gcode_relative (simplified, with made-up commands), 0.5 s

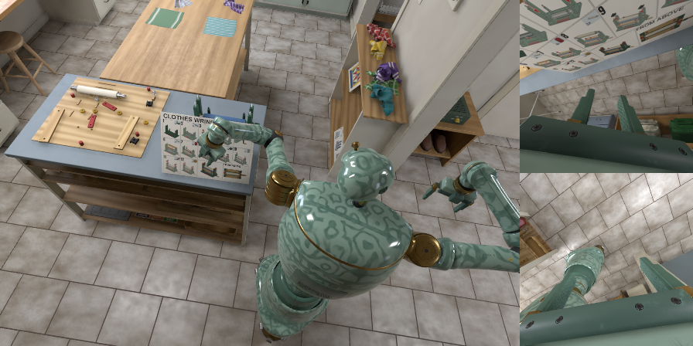R 341 -332 273, 0 0 -100, 0 -100 0, 110. L 123 591 214, -13 30 -94, -31 -92 -25, 40. Base. Camera -454 166 1219, 52 16 -84, 42 -90 9

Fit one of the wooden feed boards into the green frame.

M100 (base) -4.4 10.0 -0.2
